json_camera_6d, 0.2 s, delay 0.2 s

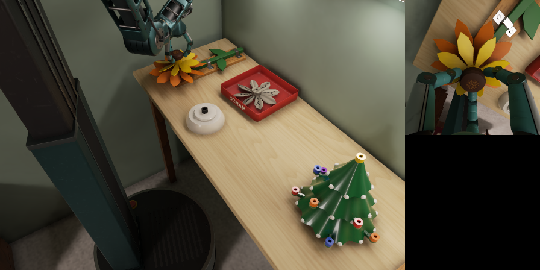R -101 -307 1233, 6 68 73, 63 55 -56, 49, tips 0 -33 152, 29 17 152, -28 16 152. Base. Camera 805, -6 -68 -73
{"arm": {"position": [-0.101, -0.307, 1.233], "rotation": [0.778, -0.492, 0.391, 0.626, 0.545, -0.558], "gripper": 0.049, "thumb": [0.000, -0.033, 0.152], "index": [0.029, 0.017, 0.152], "middle": [-0.028, 0.016, 0.152]}, "base": [0.000, 0.000, 0.000]}

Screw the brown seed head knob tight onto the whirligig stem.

{"arm": {"position": [-0.101, -0.310, 1.233], "rotation": [-0.002, -0.735, 0.678, 0.998, -0.039, -0.039], "gripper": 0.053, "thumb": [0.000, -0.035, 0.152], "index": [0.031, 0.018, 0.152], "middle": [-0.030, 0.017, 0.152]}, "base": [0.000, 0.000, 0.000]}
